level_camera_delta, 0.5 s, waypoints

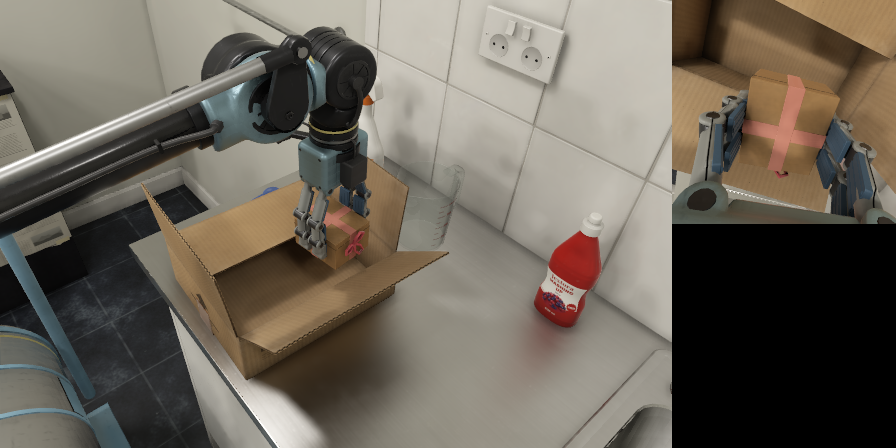R 1 526 590, 0 100 -1, 69 0 72, 72. Camera 733, 1 66 75, 100 -1 0

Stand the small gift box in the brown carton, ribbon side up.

R447552523501519501491
